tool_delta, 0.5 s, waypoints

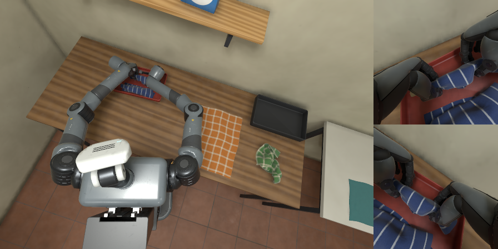R -115 1113 705, -25 96 -15, 13 18 97, 12, tips 16 29 124, 25 59 126, 6 57 124, -13 40 66. L -222 1111 726, 18 96 -22, -16 -19 -97, 14, tips 16 -29 124, 25 -59 124, 6 -60 125, -13 -40 65. Base. Camera 1146, 11 94 33, 99 -11 0

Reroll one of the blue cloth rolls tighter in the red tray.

R498510505485499497496t500502500i500498499m500500501r500500499 L499490507515500503497t500498500i500500500m500501499r500500500 B500500500
